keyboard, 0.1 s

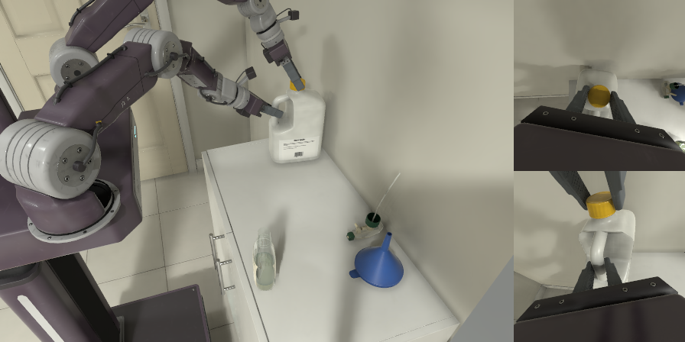R 45 557 969, 69 57 44, 54 -1 -84, 24. L 113 460 979, 50 87 1, 4 -1 -100, 47. Camera 1529, -2 64 77, 100 3 0

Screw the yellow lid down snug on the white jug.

R> x23 L> x10
